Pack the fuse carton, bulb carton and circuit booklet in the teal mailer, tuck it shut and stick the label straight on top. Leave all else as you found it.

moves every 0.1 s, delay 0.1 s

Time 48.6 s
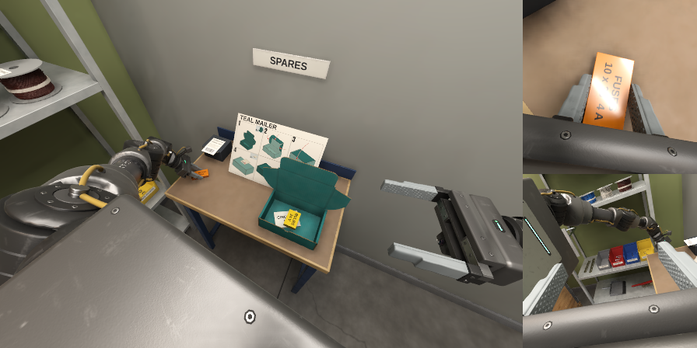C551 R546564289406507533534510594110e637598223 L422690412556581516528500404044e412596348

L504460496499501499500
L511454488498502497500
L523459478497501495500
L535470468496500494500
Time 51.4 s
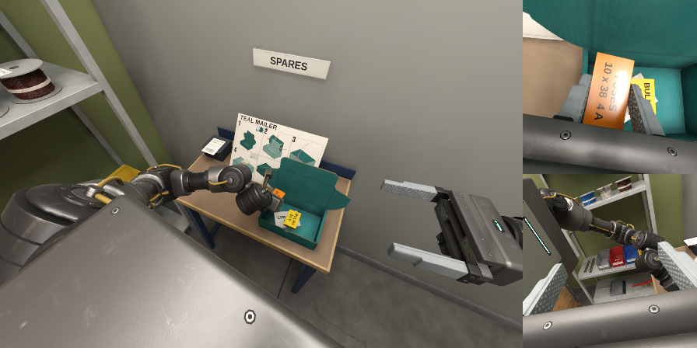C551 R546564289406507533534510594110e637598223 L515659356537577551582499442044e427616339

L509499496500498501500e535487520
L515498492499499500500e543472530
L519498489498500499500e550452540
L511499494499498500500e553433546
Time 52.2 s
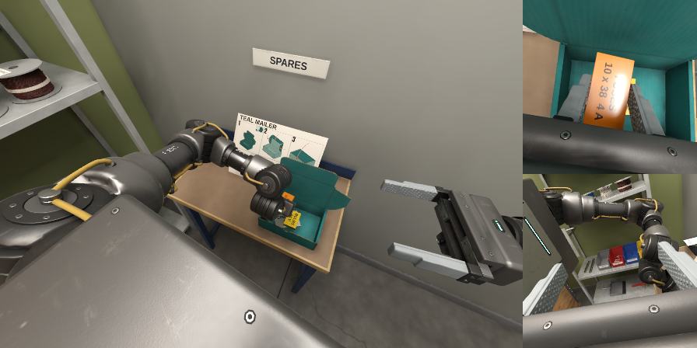C551 R546564289406507533534510594110e637598223 L525658351533579553586499449044e471580360

L521511488497493503500e555480485
L513513491497495502500e531493488
hold
L500503499
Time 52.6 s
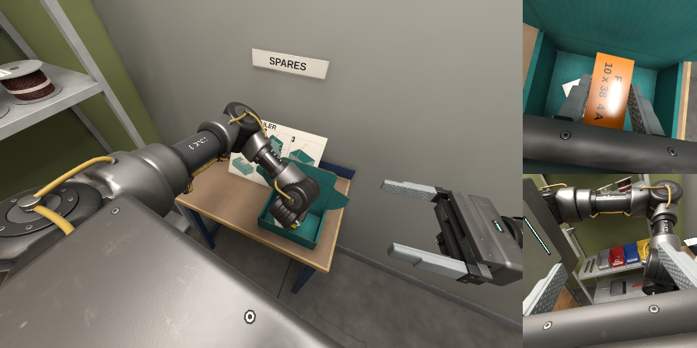C551 R546564289406507533533510594110e637598224 L531662348526581553590500456044e485575356

hold
L500500500500500500500
L501501500
L502508501e503500498
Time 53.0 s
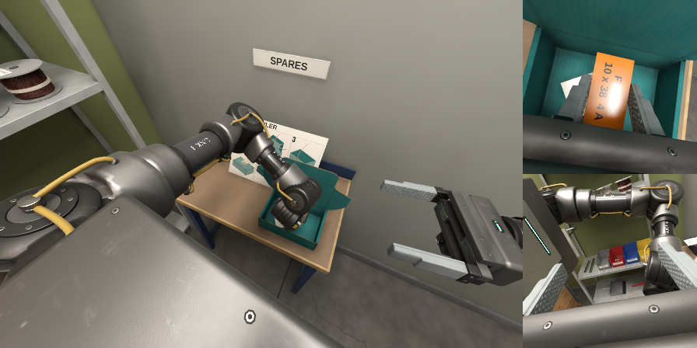C551 R546564289406507533534510594110e637598223 L532662348526581553590500456044e486575356

L502517504500499500500e501504498
L503527505
L502533506
L502533505
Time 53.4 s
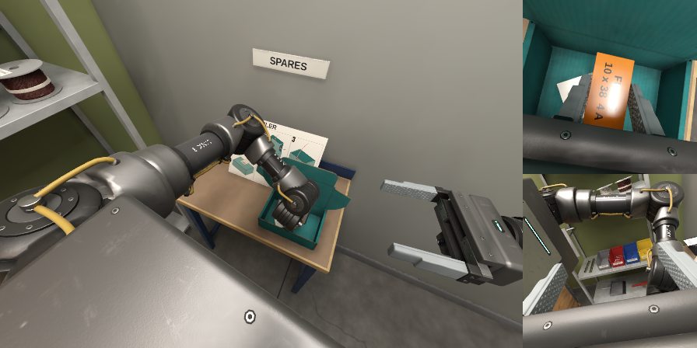C551 R546564289406507533534510594110e637598223 L533670349525581553590500457044e485579355

L501528504
L501522501
L500518500500500500514
L500510499
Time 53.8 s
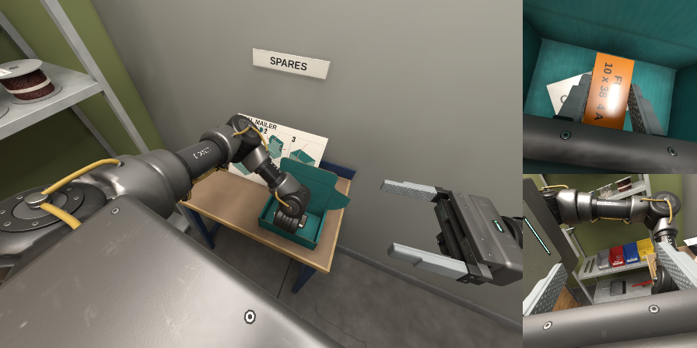C551 R546564289406507533534510594110e637598223 L533680351525581553590500457044e483584354

hold
hold
hold
L500500500
hold
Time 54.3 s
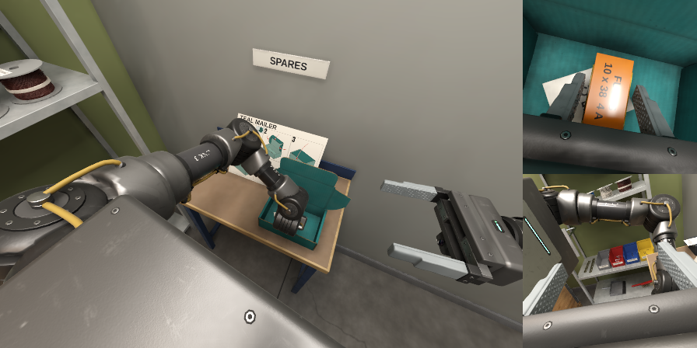C551 R546564289406507533534510594110e637598223 L533682350525581553590500457058e483585353

hold
L499489499
L499478498e501489504
L499471498e502485506
L500471498
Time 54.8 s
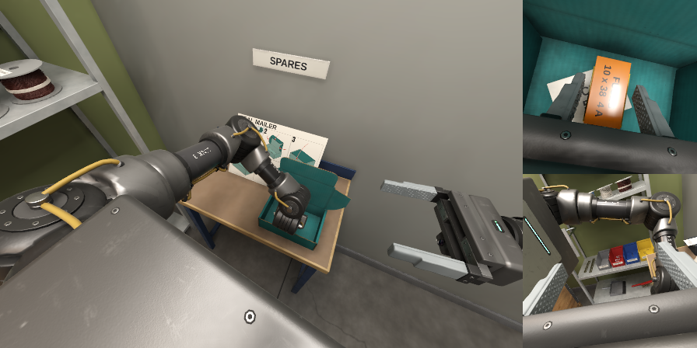C551 R546564289406507533534510594110e637598223 L533676350525581553590500457058e484582355

L500470498500501500500
L501467500501503500500
L501462500501509500500
L502456501501514499493
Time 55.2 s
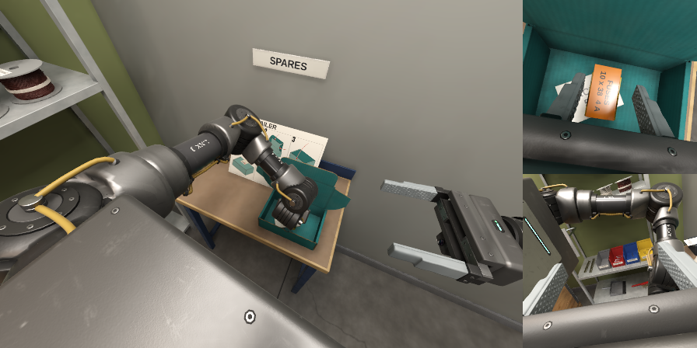C551 R546564289406507533534510594110e637598223 L533663349528581552588500452058e483574357

L501454503501517498500
L500453504501519496487e458462521
L497448506501518495500
L495442507501516495494
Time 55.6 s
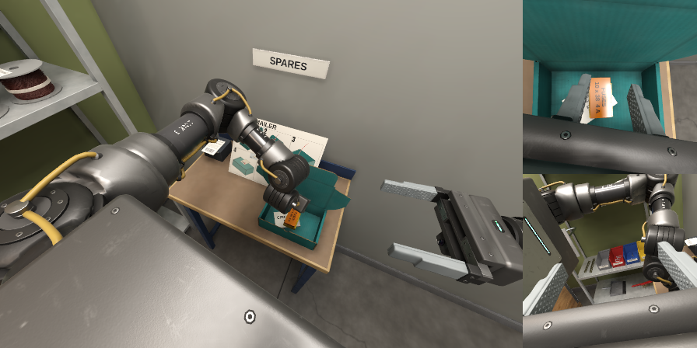C551 R546564289406507533533510594110e637598223 L533645351542578545575498433045e470560365

L494439508501514496500
L494438509501515496494
L496441513502517497500
L499445518503519498497e439475499
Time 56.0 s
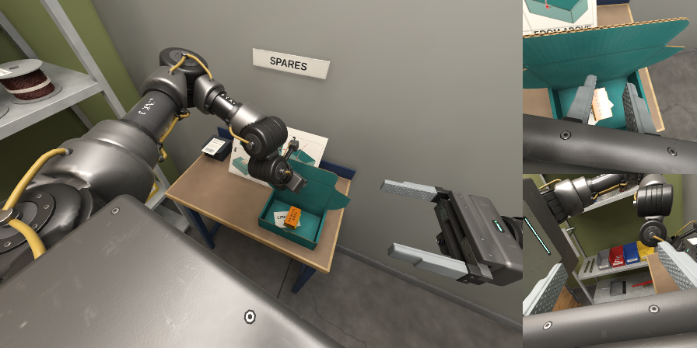C551 R546564289406507533533510594110e637598223 L531622355554575537560496420033e448546368

L509451527503519500500e453478496
L519458535503518501500e473480496
L529468540502514502500
L533476541502509502500
